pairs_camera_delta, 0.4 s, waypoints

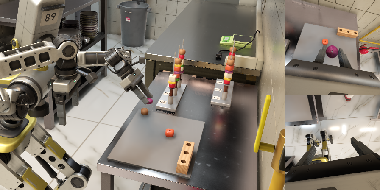R -229 50 1043, -5 89 46, -14 45 -88, 110. L 20 13 1337, 63 77 12, -35 42 -84, 37. Base. Camera 812, 5 -89 -46

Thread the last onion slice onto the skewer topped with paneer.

R: position x=+0 y=+0 z=+0 rotation rx=-0.1 ry=+0.0 rz=+0.0 | L: position x=+18 y=-83 z=+60 rotation rx=+0.1 ry=-1.4 rz=-0.6 grip=-2 | base forward=+0 left=+0 turn_left=+0.0
